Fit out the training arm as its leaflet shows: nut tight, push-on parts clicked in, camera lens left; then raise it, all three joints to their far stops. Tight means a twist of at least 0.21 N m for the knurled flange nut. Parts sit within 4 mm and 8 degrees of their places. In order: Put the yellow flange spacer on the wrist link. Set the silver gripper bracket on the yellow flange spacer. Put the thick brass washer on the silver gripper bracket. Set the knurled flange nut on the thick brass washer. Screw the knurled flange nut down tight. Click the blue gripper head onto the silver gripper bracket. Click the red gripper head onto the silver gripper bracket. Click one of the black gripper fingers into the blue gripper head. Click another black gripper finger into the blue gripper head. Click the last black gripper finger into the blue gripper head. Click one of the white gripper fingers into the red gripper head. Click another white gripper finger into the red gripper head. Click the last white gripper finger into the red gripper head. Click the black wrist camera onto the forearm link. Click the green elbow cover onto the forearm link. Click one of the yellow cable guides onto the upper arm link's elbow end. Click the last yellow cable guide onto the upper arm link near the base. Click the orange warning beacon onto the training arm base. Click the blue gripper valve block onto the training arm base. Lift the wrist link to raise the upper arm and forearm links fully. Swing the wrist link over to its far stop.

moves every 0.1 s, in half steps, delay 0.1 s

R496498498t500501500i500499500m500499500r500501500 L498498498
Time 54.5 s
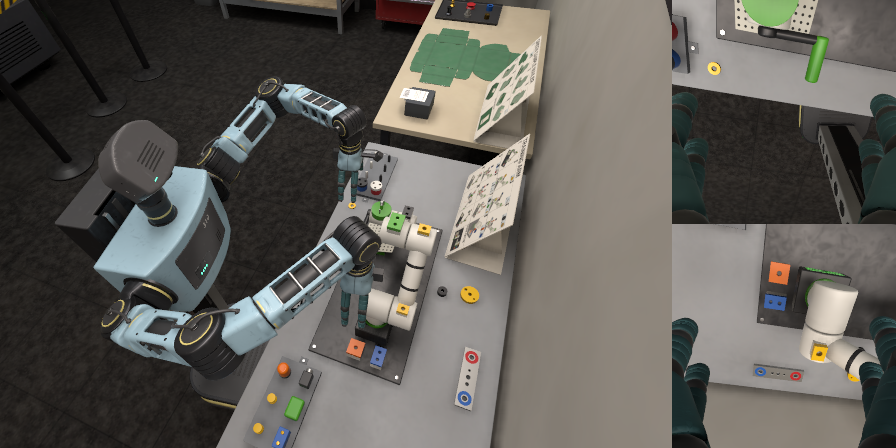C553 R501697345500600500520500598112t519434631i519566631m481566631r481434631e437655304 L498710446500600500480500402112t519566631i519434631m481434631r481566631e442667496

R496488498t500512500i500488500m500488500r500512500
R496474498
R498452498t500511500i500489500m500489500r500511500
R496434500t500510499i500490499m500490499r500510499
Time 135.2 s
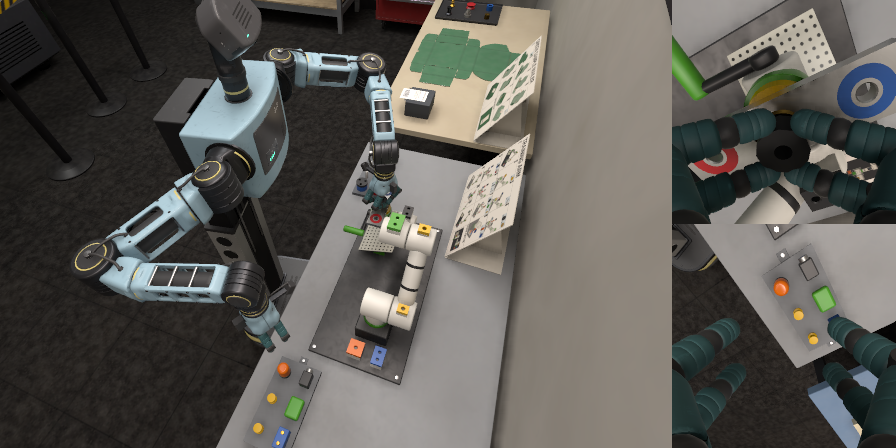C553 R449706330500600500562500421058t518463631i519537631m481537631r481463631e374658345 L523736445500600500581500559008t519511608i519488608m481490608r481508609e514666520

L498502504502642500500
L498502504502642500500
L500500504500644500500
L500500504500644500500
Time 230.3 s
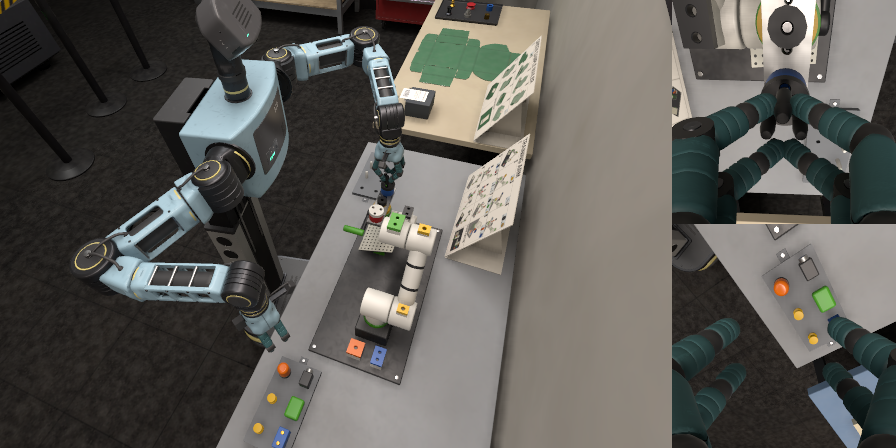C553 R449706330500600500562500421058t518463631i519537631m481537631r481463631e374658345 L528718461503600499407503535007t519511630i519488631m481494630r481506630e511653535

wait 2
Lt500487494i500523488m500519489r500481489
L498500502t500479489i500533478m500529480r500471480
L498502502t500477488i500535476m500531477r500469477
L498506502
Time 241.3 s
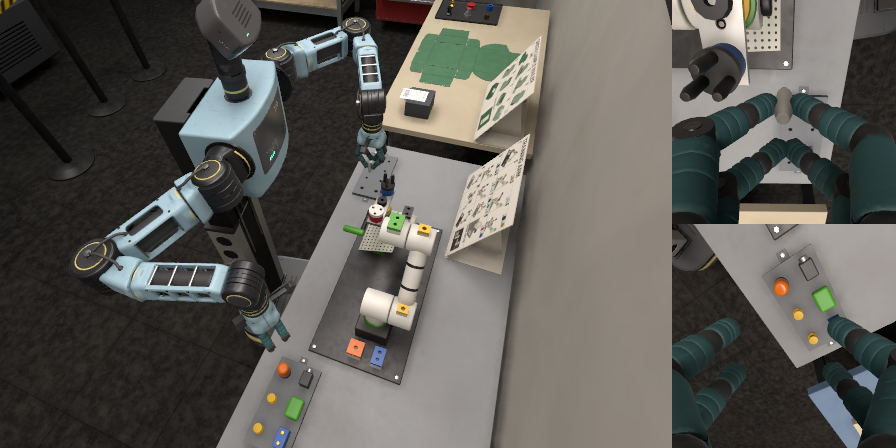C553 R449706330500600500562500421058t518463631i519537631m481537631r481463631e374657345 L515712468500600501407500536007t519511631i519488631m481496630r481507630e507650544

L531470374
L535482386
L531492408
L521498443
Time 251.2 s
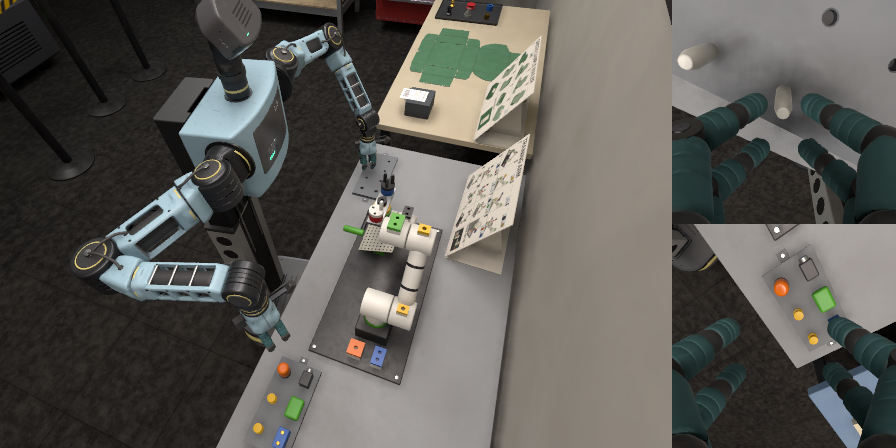C553 R450706330500600500562500421058t518463631i519537631m481537631r481463631e374657345 L515779536500600501516501401022t519519631i519481631m481482631r481519631e480664567

Lt500495500i500505500m500504500r500496500
hold
Li500505500m500504500
Lt500495500i500505500m500504500r500496500
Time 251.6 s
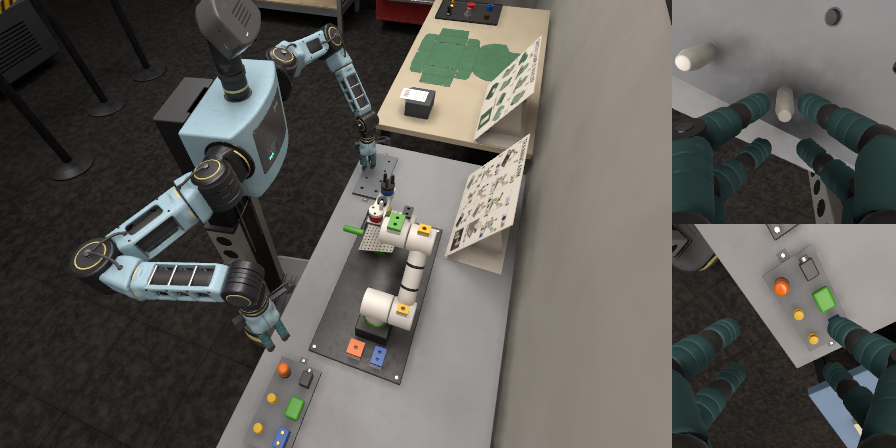C553 R449706330500600500562500421058t518463631i519537631m481537631r481463631e374657345 L515780537500600501516501401015t519515631i519484631m481484631r481517631e480664567

Lt500495500i500505500m500504500r500496500
Li500505500m500504500
Lt500501500i500500499m500504501r500496501
Li500500499m500504500r500496500
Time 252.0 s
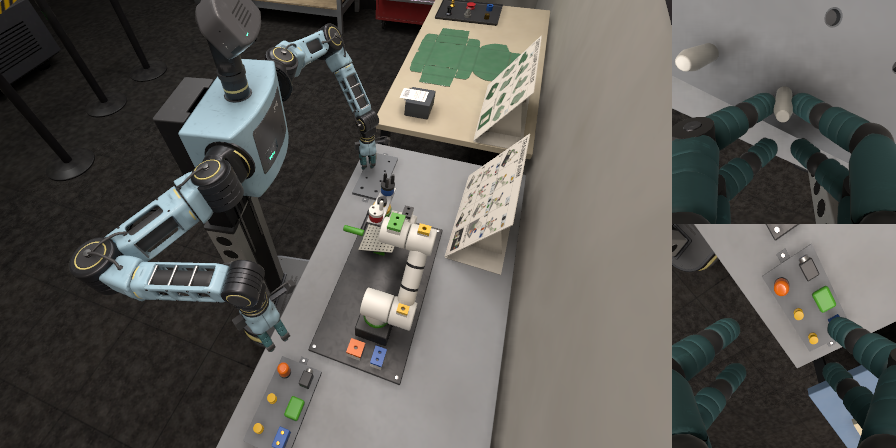C553 R449706330500600500562500421058t518463631i519537631m481537631r481463631e374657345 L515780537500600501516501401009t519512632i519487632m481488631r481512631e480664567

Lm500505500r500496500
Lm500505500r500495500
Lm500505500
Lt500499500m500501500
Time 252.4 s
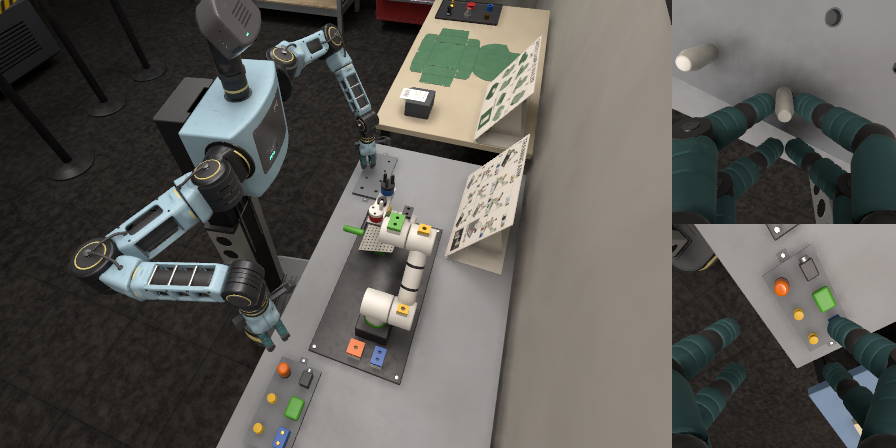C553 R449706330500600500562500421058t518463631i519537631m481537631r481463631e374657345 L515780537500600501516501401011t519514631i519487631m481493631r481508631e480664567

Lt500495498i500506498m500505497r500495497
Lt500492497i500511496m500510495r500490495
Lt500490496i500514494m500513493r500488493
hold
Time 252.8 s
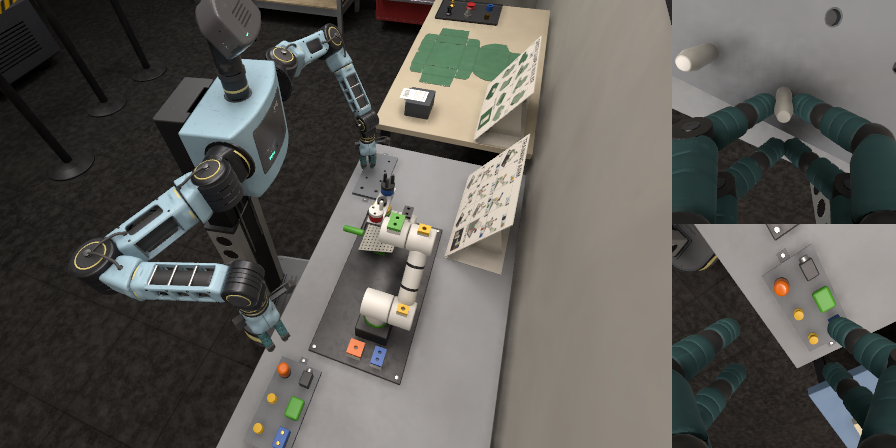C553 R449706330500600500562500421058t518463631i519537631m481537631r481463631e374657345 L515780537500600501516501401009t519512631i519487631m481494631r481507631e480664567

Lt500492497
Li500513495r500489495
hold
hold
L498486500
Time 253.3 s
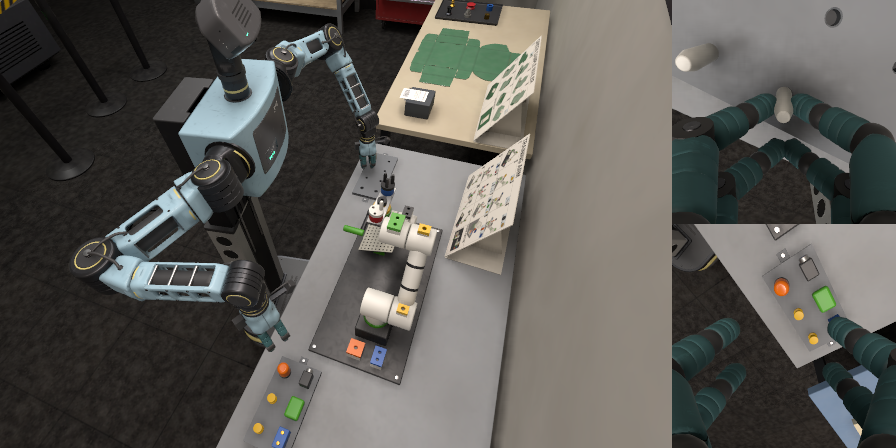C553 R449706330500600500562500421058t518463631i519537631m481537631r481463631e374657345 L515780537500600501516501401007t519511631i519488631m481495630r481506630e480664567

L498470498
L498458494
L497450484
L494442460500502500500
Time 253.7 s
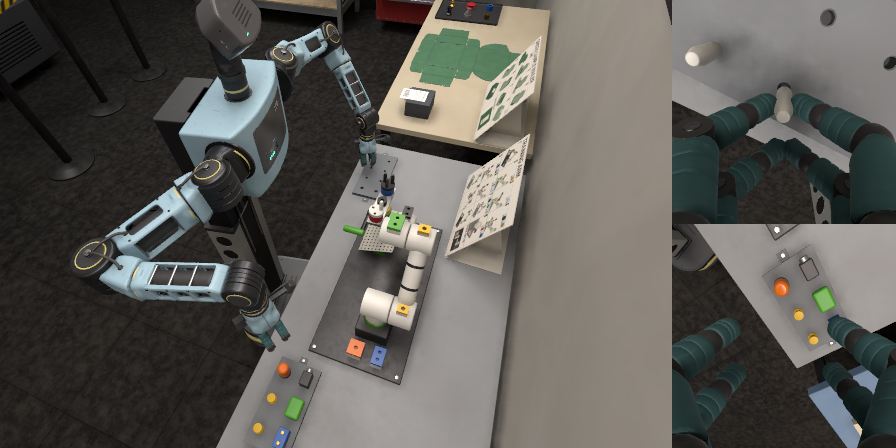C553 R449706330500600500562500421058t518463631i519537631m481537631r481463631e374657345 L515776536500600501516501401007t519511631i519488631m481495630r481506630e478662569

L490432433500504500500
L487426411500506500500
L486422399
L486422391498506500500
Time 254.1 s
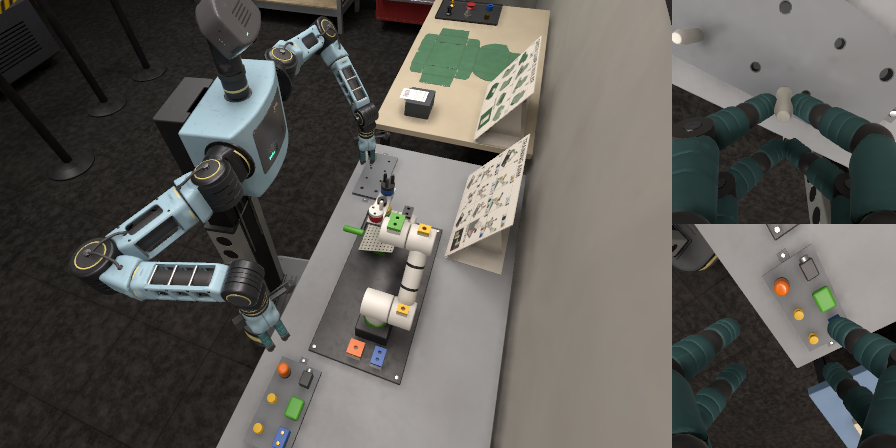C553 R449706330500600500562500421058t518463631i519537631m481537631r481463631e374657345 L514767529500600501514501401007t519511631i519488631m481495630r481506630e476660570

L486422389498506502500
L484424387498506502500
L484424387500506502500e562496465
L484424385500506500500
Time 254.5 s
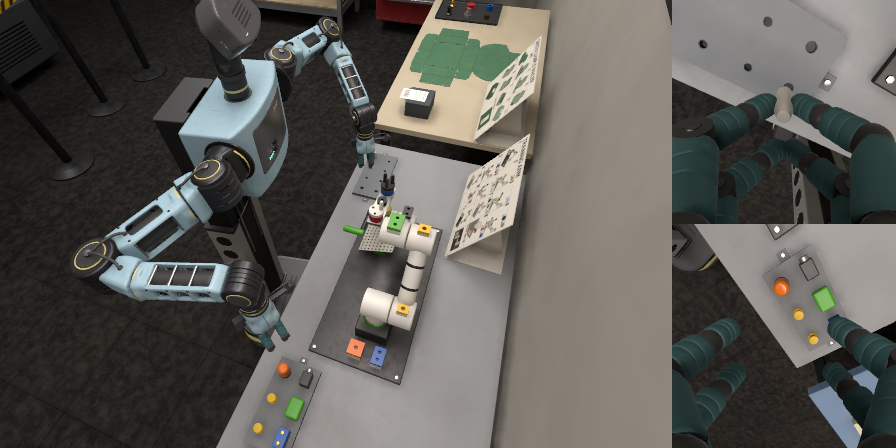C553 R449706330500600500562500421058t518463631i519537631m481537631r481463631e374657345 L511752509500600500511500401007t519511631i519488631m481495630r481506630e480660568

L484424385500506500500
L486426385500506500500
L486428385500508502500
L486428387498508502500
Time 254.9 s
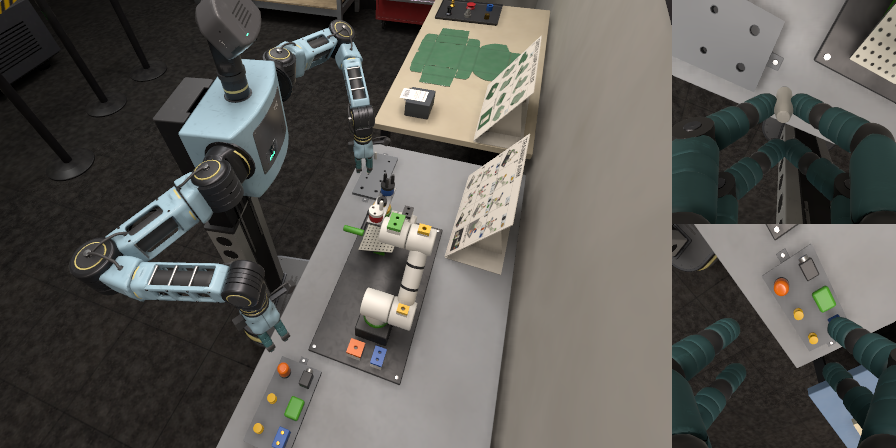C553 R449706330500600500562500421058t518463631i519537631m481537631r481463631e374657345 L509740489501600501507501400007t519511631i519488631m481495630r481506630e493659559

L486428387498506502500
L488428385498506500500
L488428385498506500500e564478395
L490428385498506500500e556474391
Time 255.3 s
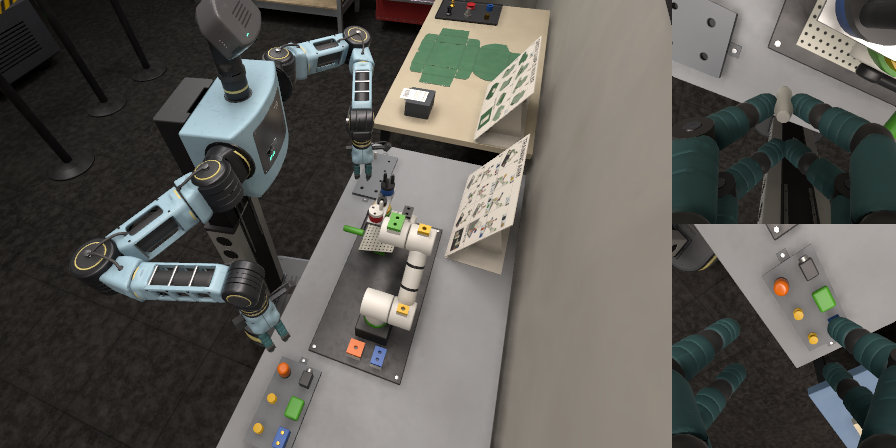C553 R449706330500600500562500421058t518463631i519537631m481537631r481463631e374657345 L508729472500600500504500400007t519511631i519488631m481495630r481506630e506658545

L492428385498506500500e548468389
Re500502500 L496428386498506500500e538472388
L500428388
L504436402498504500500
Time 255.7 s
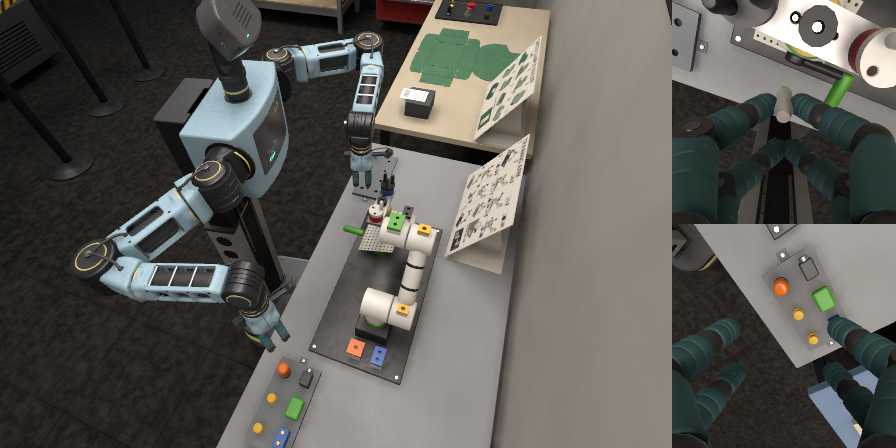C553 R449706330500600500562500421058t518463631i519537631m481537631r481463631e374658345 L506716450500600500500500400007t519511631i519488631m481495630r481506630e514653526

L504450422
L503468454
L499484480
L498494496
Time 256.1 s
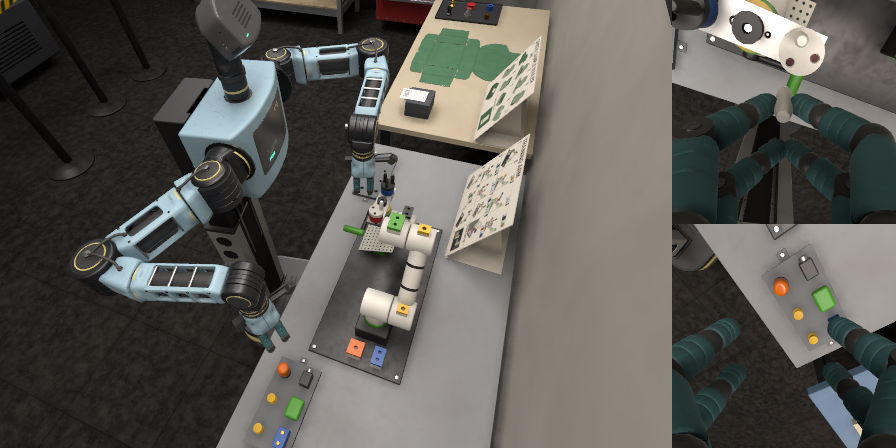C553 R449706329500600500562500421058t518463631i519537631m481537631r481463631e374657345 L507707436500600500498500400007t519511631i519488631m481495630r481506630e517650512

hold
hold
hold
hold
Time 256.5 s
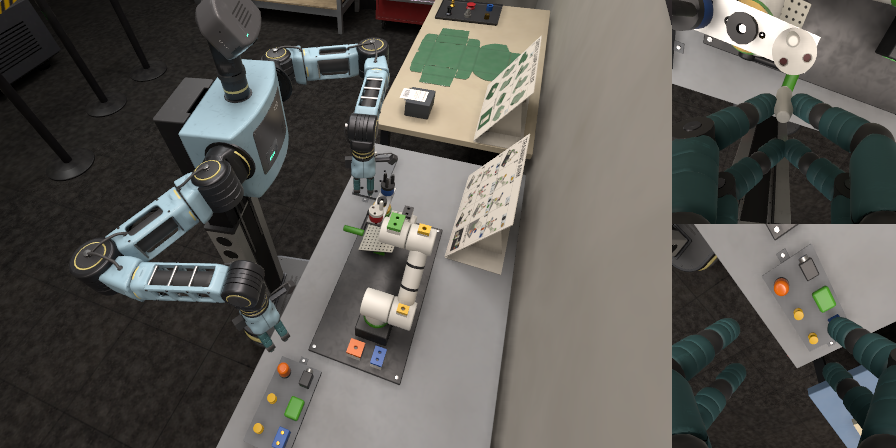C553 R449706330500600500562500421058t518463631i519537631m481537631r481463631e374657345 L507706435500600500498500400007t519511631i519488631m481495630r481506630e517649511

hold
L498500506
hold
hold
hold
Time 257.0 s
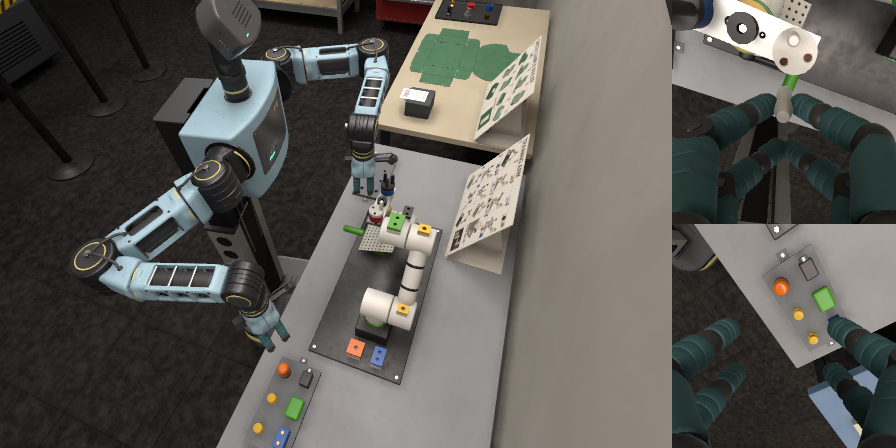C553 R449706330500600500562500421058t518463631i519537631m481537631r481463631e374657345 L507706435500600500498500400007t519511631i519488631m481495630r481506630e517649511

hold
L508516502502500502500t500493498i500514494
L514534501504500502500
L516552501504500502500
L512556501504500502500
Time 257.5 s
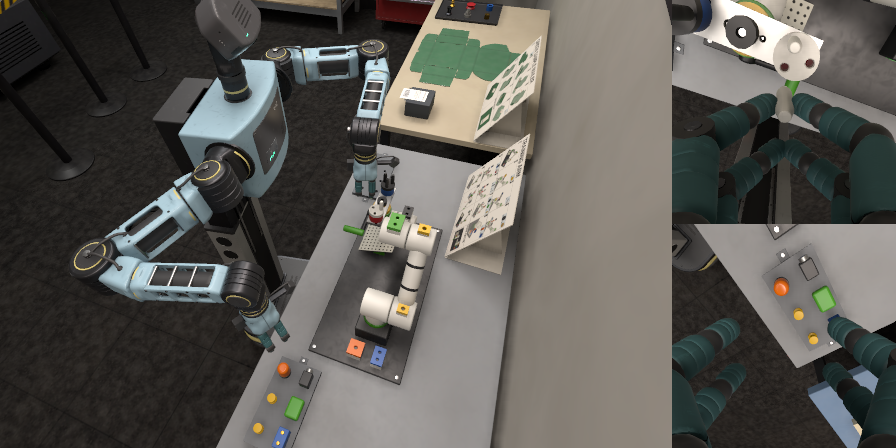C553 R449706330501600500562500421058t518463631i519537631m481537631r481463631e374657345 L509709435499600501498501400007t519512631i519489631m481495630r481506630e517651511

L506550502
L502536502
L498522502
hold
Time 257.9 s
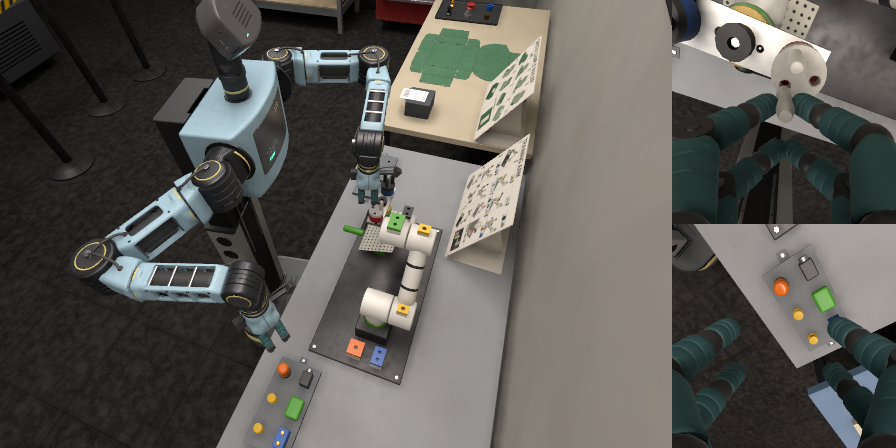C553 R449706330500600500562500421058t518463631i519537631m481537631r481463631e374657345 L510717435498600503498503400007t519512631i519489631m481495630r481506630e517654510

hold
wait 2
Lt500486494i500521489m500520489r500480489
L500500504t500478488i500532479m500530478r500470479
L500502504500500498500t500476487i500534477m500533476r500468477
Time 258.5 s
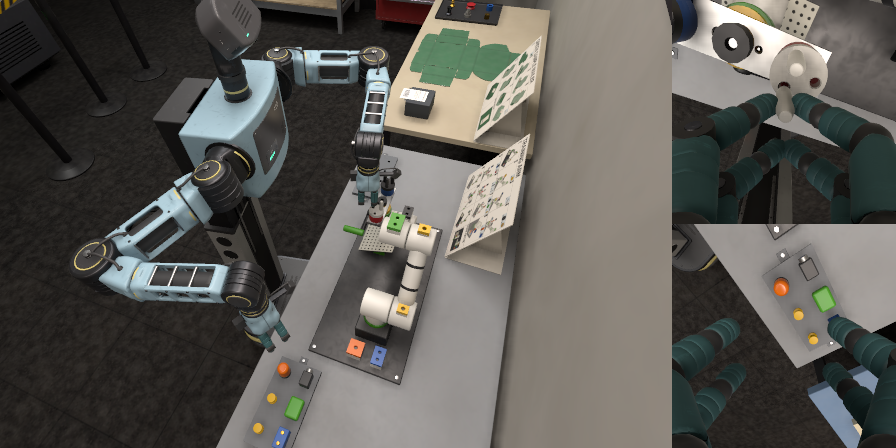C553 R449706330500600500562500421058t518463631i519537631m481537631r481463631e374657345 L510718435498600502498502400006t519511631i519489630m481495630r481506630e517655509

L498506504i500534476r500468476
L498510502
L498512502
L500512502
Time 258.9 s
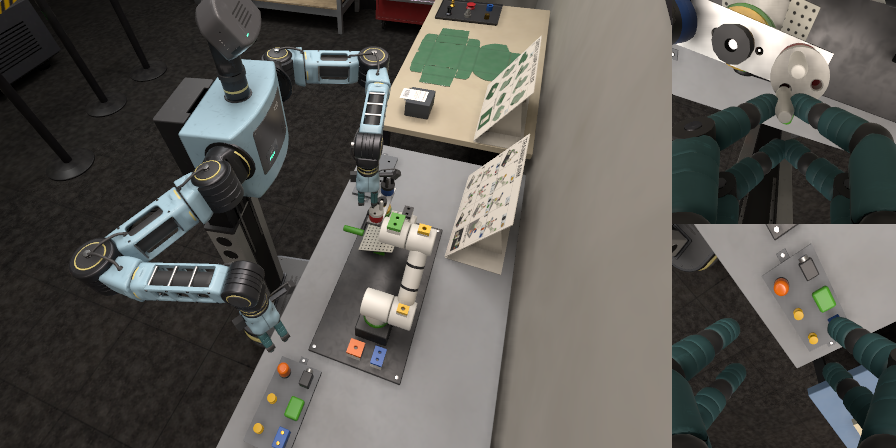C553 R449706330500600500562500421058t518463631i519537631m481537631r481463631e374657345 L510720435499600503498503400005t519511631i519489630m481496630r481505630e517655509

L498512504
L498512504
L498512504
L498514504
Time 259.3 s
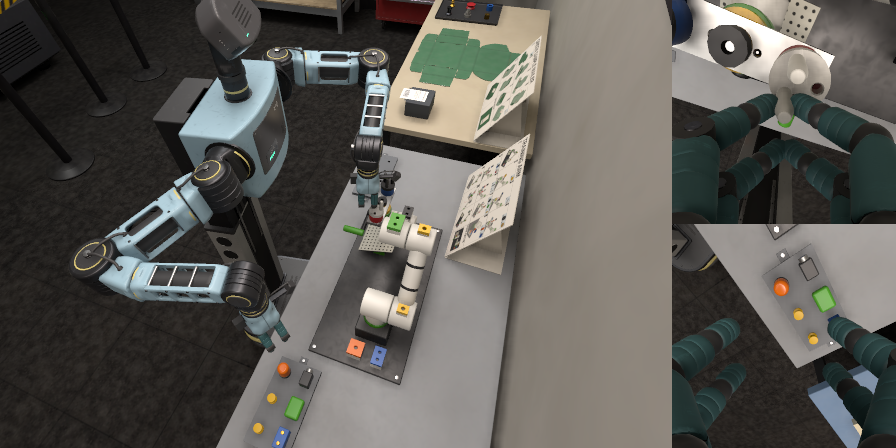C553 R449706330501600500562500421058t518463631i519537631m481537631r481463631e374657345 L510721435499600502498502400005t519511631i519489630m481496630r481505630e517656509

L498518502
L498520502
hold
L498516504t500477487i500534478m500532476
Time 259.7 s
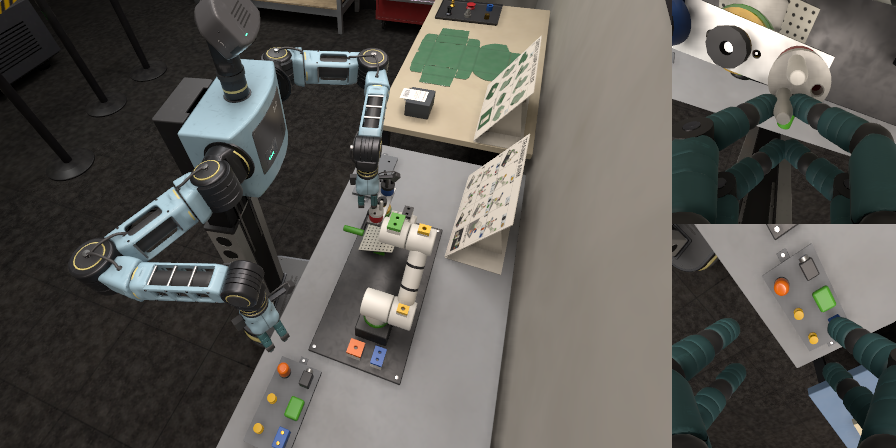C553 R449706330501600500562500421058t518463631i519537631m481537631r481463631e374657345 L510722435500600502498502400005t519510630i519489630m481496630r481505630e517657509

hold
hold
L500508504t500488495i500519491m500518490r500482490
L498504504t500501500i500501500m500500501r500501500
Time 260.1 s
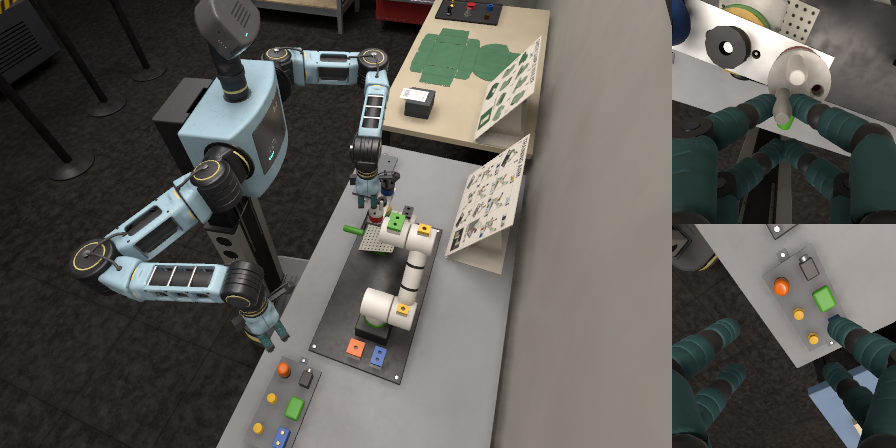C553 R449706330501600500562500421058t518463631i519537631m481537631r481463631e374657345 L510722435501600502498502400005t519509630i519489630m481496630r481505630e517657509

L498502504t500503500i500498500m500498500r500502500
Lt500505501i500497500m500496500r500504500
Lt500507501i500493500m500489500r500509500
Lt500508501i500492500m500489500r500509500
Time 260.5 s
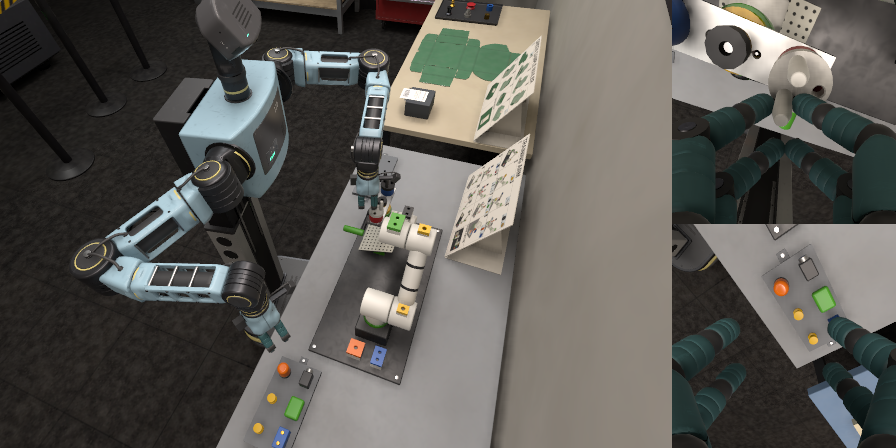C553 R450706330500600500562500421058t518463631i519537631m481537631r481463631e374657345 L510722435499600503498503400012t519513630i519485630m481493631r481509630e517657509

Lt500504500i500495500
Li500500501m500495500r500505500
L500492502t500499500
L500478502
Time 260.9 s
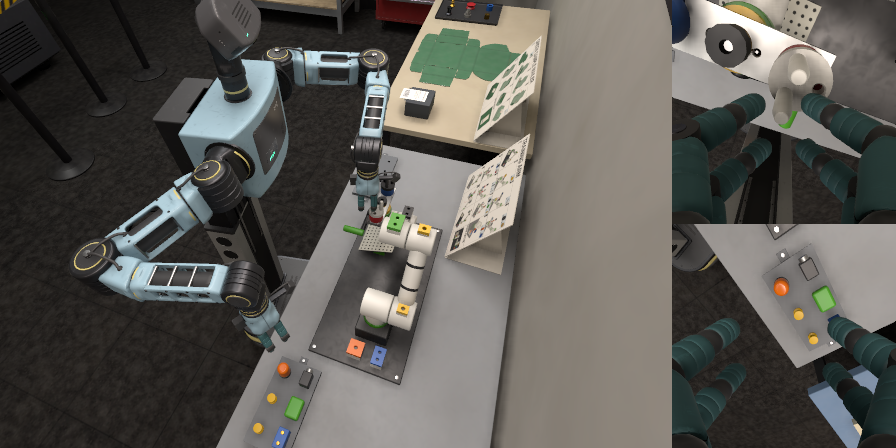C553 R449706330501600500562500421058t518463631i519537631m481537631r481463631e374657345 L510722435499600503498503400023t519519631i519480631m481483631r481517631e517657509

L500460504m500499500
L498448504
L497446514500498500500
L496452532500496500500
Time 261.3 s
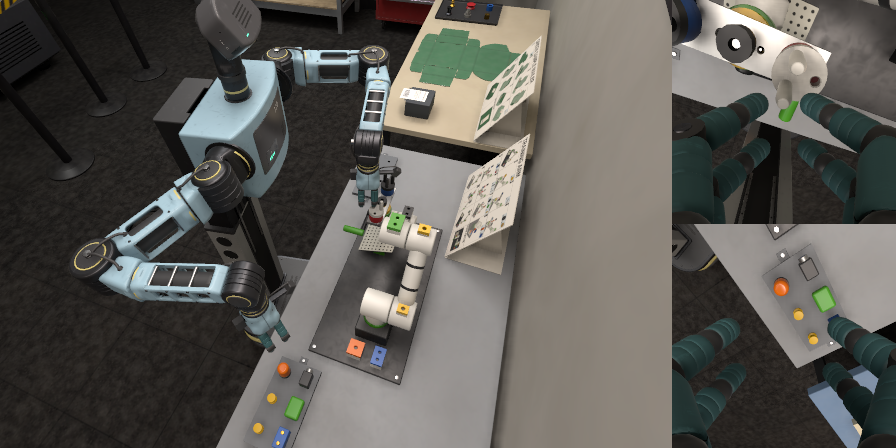C553 R449706330500600500562500421058t518463631i519537631m481537631r481463631e374657345 L510716435499600502498502400021t519518631i519482631m481482631r481518631e517655510

L494464562500492500500
L495476596500488500500
L497490620500484500500
L498504634500480502500
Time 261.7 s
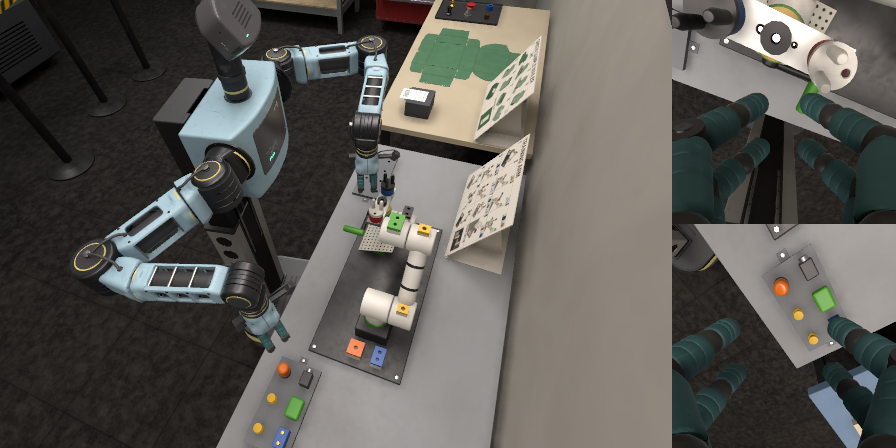C553 R449706329500600501562500421058t518463631i519537631m481537631r481463631e374657345 L510710446500600502503502400021t519518631i519482631m481482631r481518631e516651519

L500516638500478502500e448500633
L502526638500478500500
L504534636502478500500
L506540635502478500500
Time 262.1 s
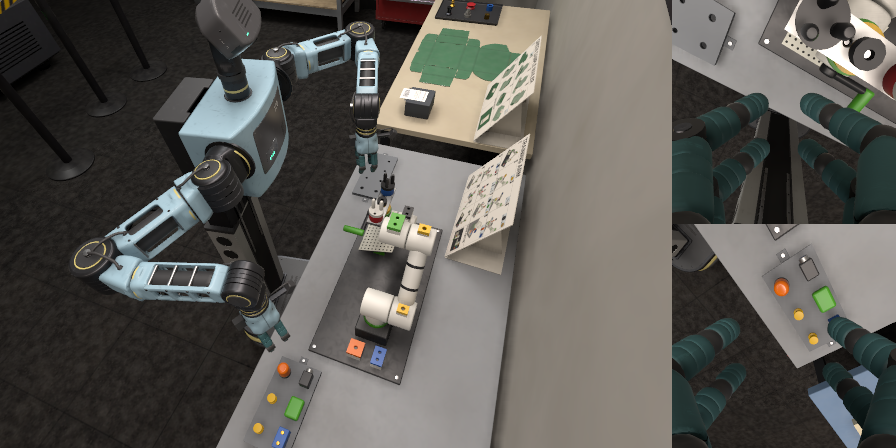C553 R449706330501600500562500421058t518463631i519537631m481537631r481463631e374657345 L510713468499600500515501401021t519518631i519482631m481482631r481518631e508652541

L508548633502476500500
L513554631500476500500
L515560629502476500500
L515564625502476500500
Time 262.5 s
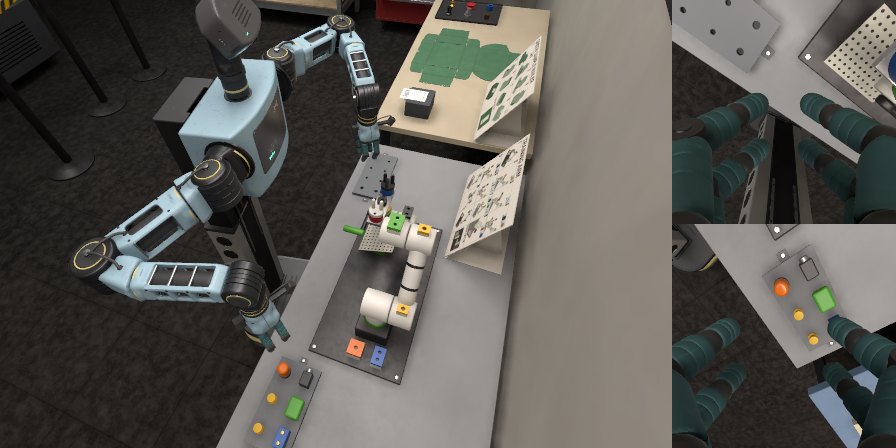C553 R449706330500600500562500421058t518463631i519537631m481537631r481463631e374657345 L513721490499600500529500404021t519518631i519482631m481482631r481518631e492654560

L515568621502476500500
L517572619500476498500
L518574615500476498500
L518576615500476498500
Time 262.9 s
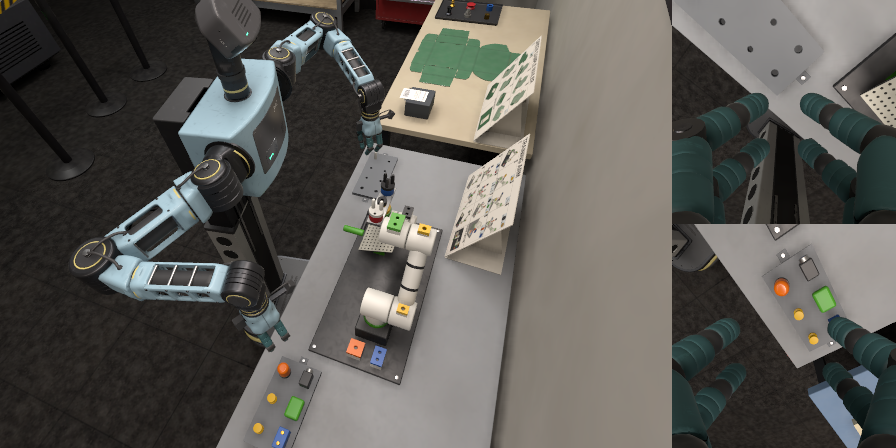C553 R449706330501600500562500421058t518463631i519537631m481537631r481463631e374657345 L516732510499600500542500409021t519518631i519482631m481482631r481518631e477655570

L518580613502478498500
L516582611502478498500
L516582611500480498500
L514582609500480498500
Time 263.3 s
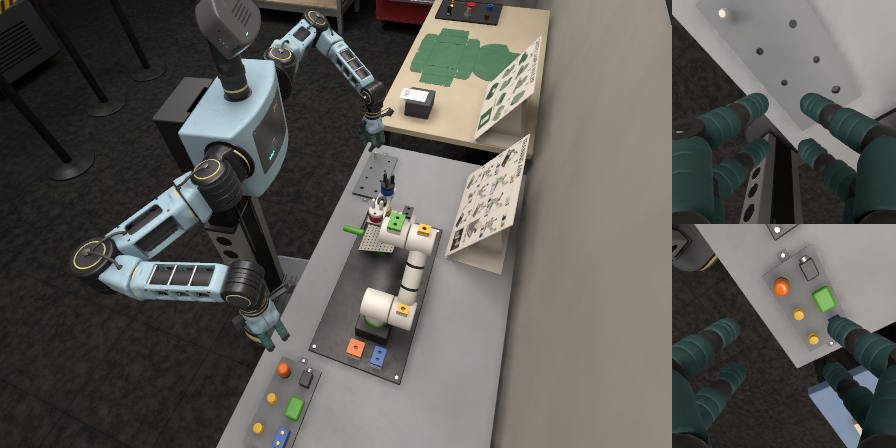C553 R449706330501600500562500421058t518463631i519537631m481537631r481463631e374657345 L518744526499600500552500415021t519518631i519482631m481482631r481518631e469655573

L510578603500482498500
L507568591500486498500
L504550568502490498500
L502528540502494498500
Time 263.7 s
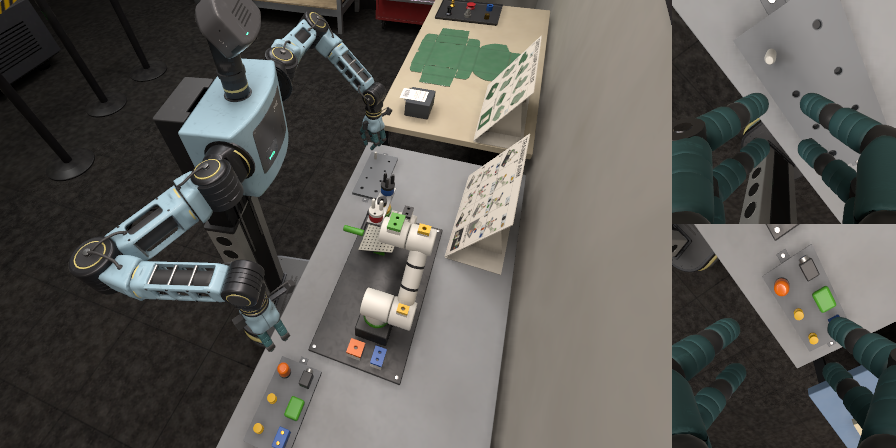C553 R449706330501600500562500421058t518463631i519537631m481537631r481463631e374657345 L521759545499600499561500421020t519518631i519482631m481482631r481518631e468656573

hold
hold
hold
hold
hold
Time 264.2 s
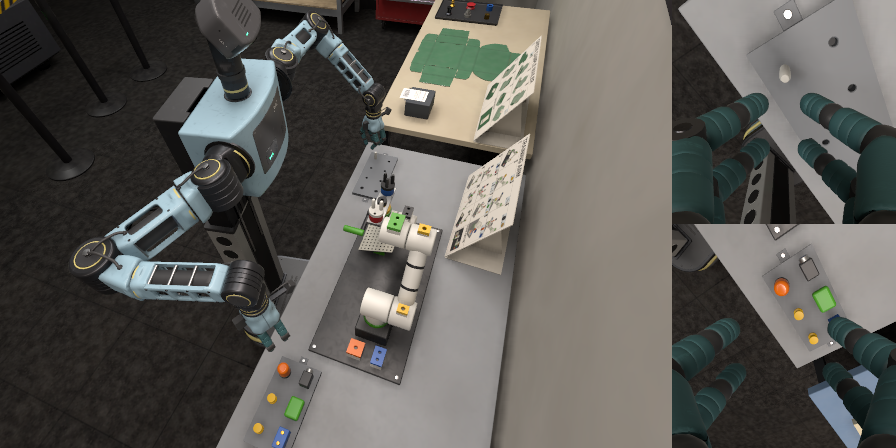C553 R449706330500600500562500421058t518463631i519537631m481537631r481463631e374657345 L521761549500600500563500422020t519518631i519482631m481482631r481518631e468656573

L498500498
hold
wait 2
L500528498
L500558498
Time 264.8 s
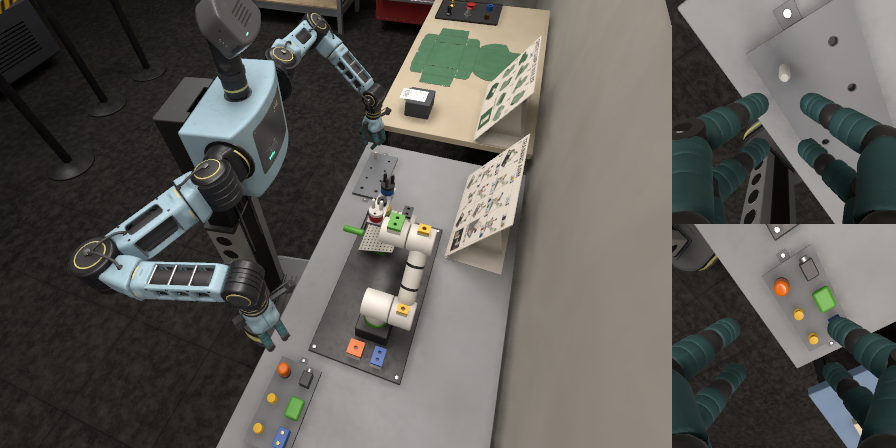C553 R449706330500600500562500421058t518463631i519537631m481537631r481463631e374657345 L521761548500600500563500422020t519518631i519482631m481482631r481518631e468656573

L500582498
L500586500e554528475
L500572500500500498500e545524477
L500552500e531522482
